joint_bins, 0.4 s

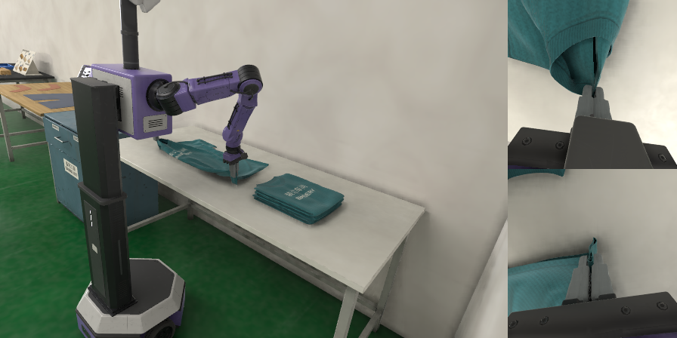R joints 123 44 16 122 -99 -39 -3, 406 -275 60, 15 0 -99, -99 0 -15, 7. L joints 53 86 97 117 -94 -68 -34, 408 385 63, 15 0 -99, -99 0 -15, 4. Torso joints 830. Base. Camera -669 -1258 696, 72 58 -38, 65 -75 9

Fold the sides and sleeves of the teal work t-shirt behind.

119 125 124 131 132 131 127 20 124 131 118 131 133 124 127 10 128 128 128 128
